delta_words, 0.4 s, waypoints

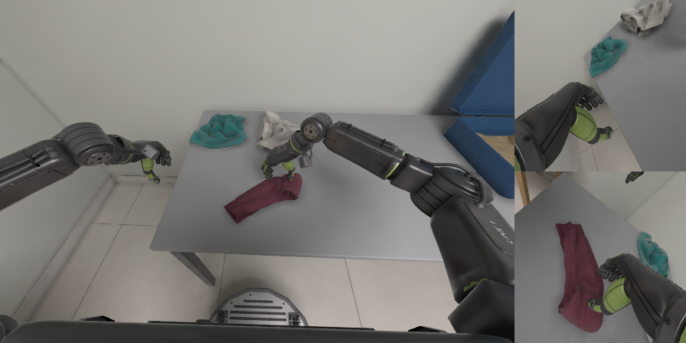R 76 505 398, 14 99 -4, -96 15 23, 51, tips 15 14 124, 21 80 125, 4 80 126, -12 80 122, -28 83 109. L -290 433 367, 0 100 0, -11 0 -99, 51, tips 15 -14 124, 21 -80 125, 4 -80 125, -13 -80 122, -28 -83 110. Base. Head 1 50. Camera 1332, 0 77 64, 100 0 0

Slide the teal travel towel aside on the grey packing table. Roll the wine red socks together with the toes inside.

R right 9 up 13 near 3 tipaway 1 tipleft 5 open 11t500494500i500505500m500505500r500506500l500505500 L right 1 up 1 tipaway 0 open 1t500500500i500501500m500500500r500500500l500500500 B500500500
